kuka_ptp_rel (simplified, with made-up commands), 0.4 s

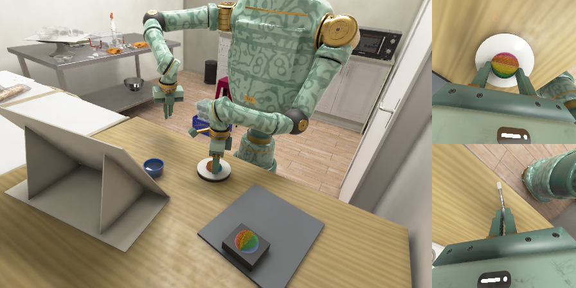R joints 86 42 -108 107 -130 94 159, 398 -219 103, -7 -14 -99, -88 48 -1, 6. L joints 26 -1 -30 88 139 138 -75, 430 79 29, 1 0 -100, -81 -59 -1, 54. Torso joints 450. Base. Camera 967 501 554, -66 -53 -54, -66 75 7

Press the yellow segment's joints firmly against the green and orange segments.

R: GRIP(0.0)
L: PTP_REL {A1 0.63, A2 0.65, A3 -0.76, A4 1.02, A5 -0.24, A6 2.01, A7 -0.45}
L: GRIP(53.2)
